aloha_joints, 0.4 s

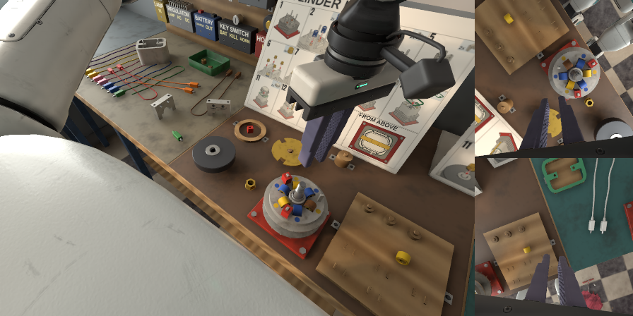R joints 124 48 -102 119 -63 91 -80, 360 -184 992, 0 0 -100, -52 -86 0, 16. L joints 111 30 -94 107 109 -91 -42, 401 92 966, 1 1 -100, -87 49 -1, 18. Torso joints 289. Base. Camera 130 47 1253, 50 39 -77, 61 -79 0
[1.935, 0.521, -1.635, 1.866, 1.896, -1.596, -0.739, 0.14, 2.171, 0.831, -1.785, 2.075, -1.107, 1.592, -1.395, 0.13, 0.289, 0.000, 0.000, 0.000]

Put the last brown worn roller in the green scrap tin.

[1.978, 0.384, -1.601, 1.976, 1.966, -1.538, -0.395, 0.14, 2.169, 0.831, -1.786, 2.075, -1.109, 1.590, -1.394, 0.13, 0.290, 0.000, 0.000, 0.000]
